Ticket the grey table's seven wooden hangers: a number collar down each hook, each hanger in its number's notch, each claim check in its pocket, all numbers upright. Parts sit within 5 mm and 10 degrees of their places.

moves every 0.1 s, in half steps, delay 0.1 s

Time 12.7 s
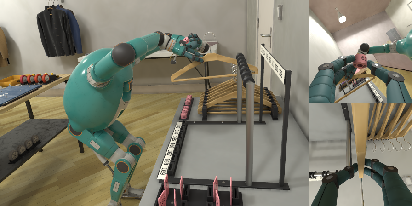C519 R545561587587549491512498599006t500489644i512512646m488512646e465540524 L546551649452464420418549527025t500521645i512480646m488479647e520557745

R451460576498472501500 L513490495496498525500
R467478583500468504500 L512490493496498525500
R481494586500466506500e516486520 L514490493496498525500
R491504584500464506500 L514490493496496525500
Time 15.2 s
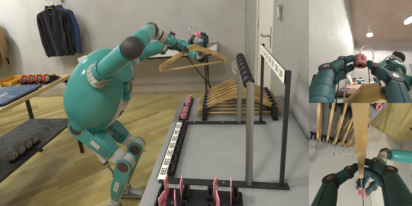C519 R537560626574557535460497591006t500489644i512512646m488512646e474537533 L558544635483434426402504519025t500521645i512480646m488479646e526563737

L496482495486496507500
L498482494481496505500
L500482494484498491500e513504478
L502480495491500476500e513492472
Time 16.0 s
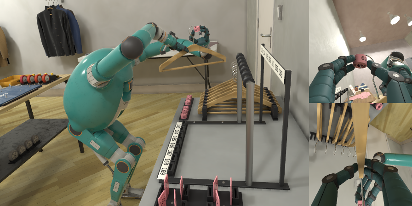C519 R537560626574557535460497591006t500489644i512512646m488512646e474537533 L558537634465435432407532518025t500521645i512480646m488479646e530562729

Rt500523488m500478489 L500488500510502462500
L500488500510502464500
L500488500510502464500
L499488498510502464500
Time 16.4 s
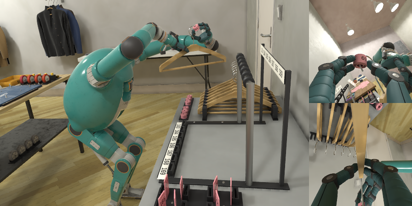C519 R537560626574557535460497591006t500489644i512512646m488512646e474537533 L558534634446455428421557523025t500521645i512480646m488479646e531557723

L497488499512500464500
L496490500512500464500e496464478
L496490500513500465500
L495488498515500465500
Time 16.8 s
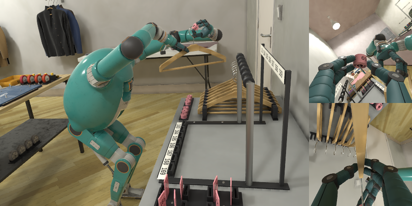C519 R537560626574557535460497591006t500489644i512512646m488512646e474537533 L557533634438476426437572529025t500521645i512480646m488479646e531550718

L495490498514500463500
L495490498512500464500
L494490496513500465500
L492490496515498465500
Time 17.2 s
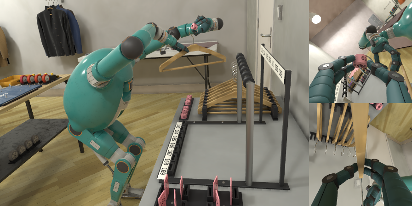C519 R537560626574557535460497591006t500489644i512512646m488512646e474537533 L556531633435501424458583537025t500521645i512480646m488479646e530543713

L490492497514498463500
L491492499512500464500
L492492496513500465500
L492494496515500465500
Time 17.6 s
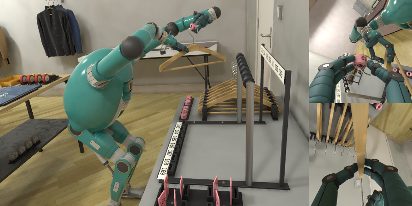C519 R537560626574557535460497591006t500489644i512512646m488512646e474537533 L554530632439526425482587546025t500521645i512480646m488479646e527536710

L490494497514500463500i500507498
L488496496512500464500
L488496496512500464500
L490498497512500464500
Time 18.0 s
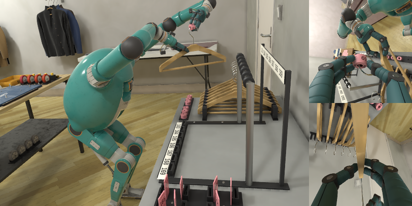C519 R537560626574557535460496591006t500489644i512512646m488512646e474537533 L552530632449549429506584554025t500521645i512480646m488479647e522528710

L490498497510500464500
L490500497510502464500e483482513
L490500495510502462500e490490514
L490500495510502462500e493496515
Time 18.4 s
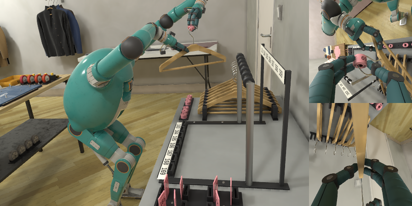C519 R537560626574557535460496591006t500489644i512512646m488512646e474537533 L550530631468569435531573561025t500521645i512480646m488479647e519524712

L489500498510504462500e495498515
L489502498510504464500e496498512
L490504497510502464500e498500511
L490504497510504464500e499504509
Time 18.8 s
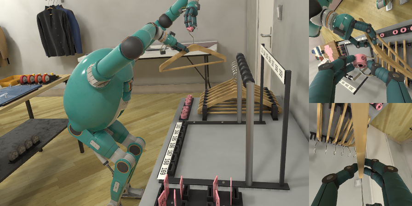C519 R537560626574557535460496591006t500489644i512512646m488512646e474537533 L548531630487580441551556565025t500521645i512480646m488479647e518523715

L490504497510504464500e500504506
L492504495510504464500e502506506
L492504496509504467500e505506502
L493506498509504471500
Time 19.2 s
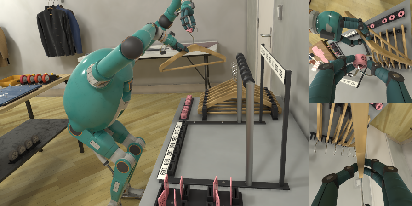C519 R537560626574557535460497591006t500489644i512512646m488512646e474537533 L547532630505585447564538567025t500521645i512480646m488479647e519525716

L496504500506502483500e501502502
hold
hold
hold
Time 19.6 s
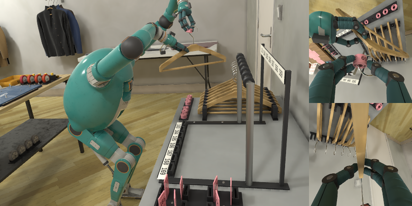C519 R537560626574557535460496591006t500489644i512512646m488512646e474537533 L547532630511586449567531567025t500521645i512480646m488479647e519525716

L497504497508504480500
L492506495515506460500e497496497
L489506493518506451500e499496496
L492510495521506447500e504500492
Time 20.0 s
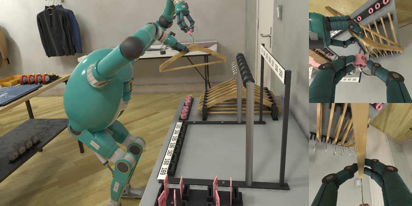C519 R537560626574557535460497591006t500489644i512512646m488512646e474537533 L546533629530585457574508566025t500521645i512480646m488479647e518524716

L492510495521506447500e500496494
L494514496522508449500
L495514498522508449500
L497516499521508454500e505506492
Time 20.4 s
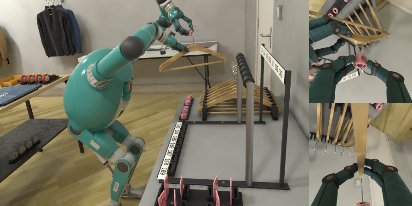C519 R537560626574557535460496591006t500489644i512512646m488512646e474537533 L545536628560573467573467560025t500521645i512480646m488479647e518523715

L505520502517510470500e514518497
L515522505513512489500
L518522508505506496500
L517524506497498503500
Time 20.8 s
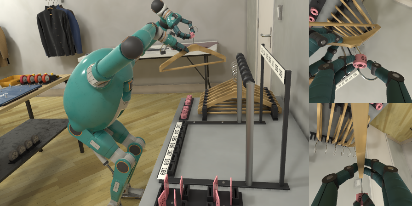C519 R537560626574557535460497591006t500489644i512512646m488512646e474537533 L548541629568567470571452552025t500521645i512480646m488479647e520526716

L514518503489494521500
L512510504481494541500
L513508506478496551500
L510508505480496550500
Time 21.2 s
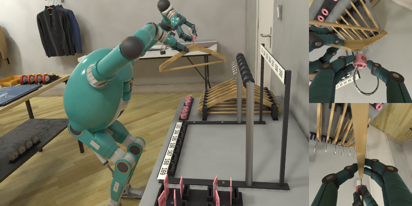C519 R537560626574557535460496591006t500489644i512512646m488512646e474537533 L550543630550578463578478559025t500521645i512480646m488479647e522531718

L507512502484496544500
Rt500523488m500477488 L503514501487498535500
L501516502492500518500
L500514500496500506500
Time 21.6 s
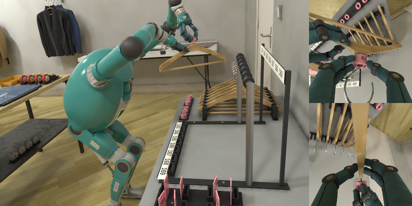C519 R537560626574557535460496591006t500489644i512512646m488511646e474537533 L551547630530584455579504561025t500521645i512480646m488479647e524535720

L500510500
hold
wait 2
L498500501t500494498i500504499m500505498
L497500503t500499500i500501500m500501500
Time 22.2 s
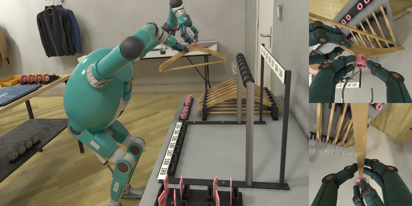C519 R537560626574557535460496591006t500489644i512512646m488511646e474537533 L551548630530584455579504561025t500521645i512480646m488479647e524536720

Lt500502500i500499500m500499500
Lt500503500i500497500m500497500
Lt500503500i500496500m500496500
Lt500506500i500493500m500493500
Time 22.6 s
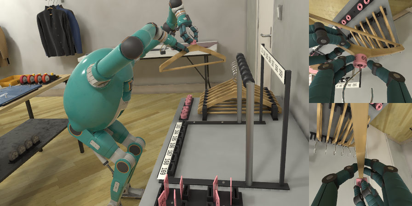C519 R537560626574557535460496591006t500489644i512512646m488511646e474537533 L551548631530584455579504561031t500525646i512477647m488476647e524536721

L496498506
R498500501 L490496514
R492500496499508498500 L487492522
R488502492499518498500 L484492525i500499500
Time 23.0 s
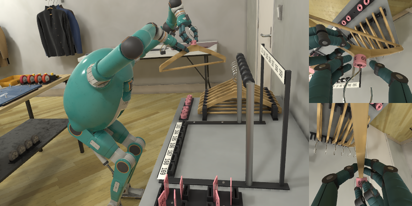C519 R537560625575557533462497592006t500489644i512512646m488511646e474537533 L549547634530584455579504561041t500530646i512472647m488471647e523536723

R483504487499526498500 L481490530
R479506482499532498500e499472522 L478492534
R475504479501536497500 L479502535500504500500e485504535
R475504479501538497500 L481512535502510499500e485508540
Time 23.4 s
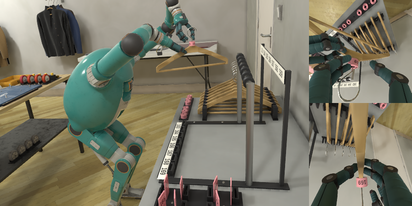C519 R533561622581556518480497598006t500489644i512512646m488511646e474531538 L545546640530584455579504561042t500530646i512471647m488471647e521536730

R477506479499538498500 L490524525502514499500
R478508476499538498500 L499534513500518500500
R481512473500538500500 L501540508500518500500
R486514469500538500500 L503540508500518500500
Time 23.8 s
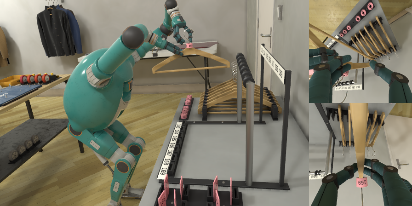C519 R528563615583555491513497599006t500489644i512512646m488511646e477526545 L543553645525584452586503550042t500530646i512471647m488471647e519540736

R491516463499538498500 L503538508500518500500
R495520457499538498500 L502540506500518500500
R501526451500538500500e509500514 L502540506500518500500
R509530443500538500500e508506504 L502538506499518498500
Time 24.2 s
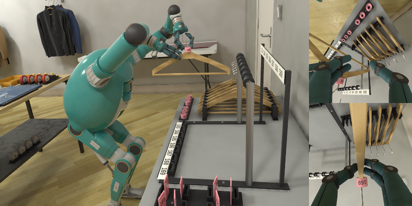C519 R526567607579554470537497593006t500489644i512512646m488511646e479526549 L543560646519584449592503539042t500530646i512471647m488471647e519546741

R515530431500532500500e502518482 L502540506499518498500
R521530418500526500500e491524459 L502542506500518500500
R527526405 L503544503502518499500
R531520399500500500500 L503548503502516499500
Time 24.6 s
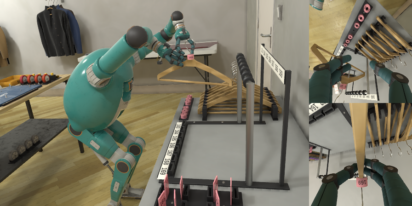C519 R530573590570554454557497582006t500489644i512512646m488511646e477531541 L544569647513584447596502526042t500530646i512471647m488471647e518550744

R530518395500492500500 L500550500499516498500
R527516394498490501500 L497550499499514498500
R520512392498490501500e415536425 L499550498500512500500
R514510393499490498500e405532433 L499550496500512500500
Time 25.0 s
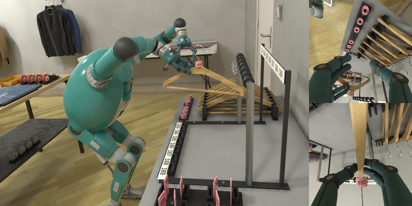C519 R537577567572555457552498585006t500489644i512511646m488511646e461540522 L544580647508584446599500515042t500530646i512471647m488471647e518555747

R508508390499490498500e399532441 L496550495500510500500
R506506389500490500500 L495550493500508500500
R504504390500490500500 L497550491500508500500
R500506391499490498500 L496550489500506500500
